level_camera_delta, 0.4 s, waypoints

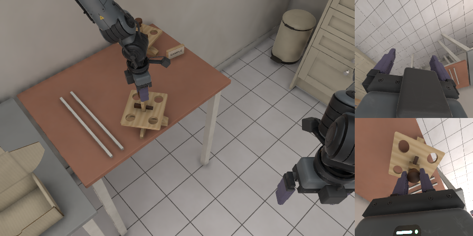R -122 772 674, 0 100 0, 37 0 -93, 32. L 261 572 224, 0 100 0, -100 0 0, 94. Base. Camera 935, 0 81 59, 100 0 0

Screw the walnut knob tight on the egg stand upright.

R500499500500500500512 L500500500 B500500500
